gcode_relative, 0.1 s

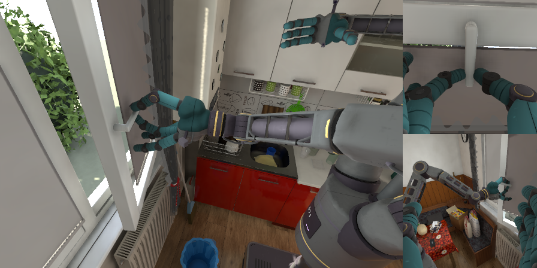R 372 -278 1871, 42 91 -7, 90 -42 -10, 202, tips 0 -119 232, 37 116 235, 0 116 235, -37 116 235. L 919 160 1660, 99 11 0, -1 3 100, 13, tips 0 22 231, 37 -125 232, 0 -20 233, -37 -125 232. Camera 597 659 2013, 17 -78 -60, -96 -26 6

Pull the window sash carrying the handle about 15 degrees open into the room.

T1 G91 G1 X0.0 Y-0.1 Z0.0
T2 G91 G1 X0.0 Y-0.1 Z0.0 A0.0 B0.0 C0.0 S0.0
